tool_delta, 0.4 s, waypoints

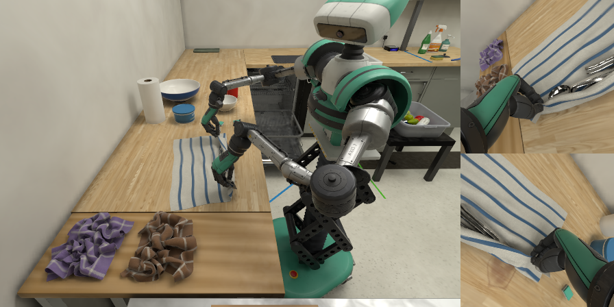R -75 598 1028, 38 92 5, -91 38 -12, 0, tips 15 40 124, 21 53 126, 4 48 126, -12 47 122, -28 49 109. L -19 596 689, 19 98 3, 97 -19 13, 0, tips 13 -38 125, 19 -50 126, 5 -51 125, -13 -47 122, -28 -49 109. Base. Camera 1557, -1 57 82, 100 1 0

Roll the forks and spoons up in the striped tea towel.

R498512504505500500500t502519492i499487494m501493497r500501500l500500500 L502495502498500500501t504476491i500513494m500505497r500500500l500500500
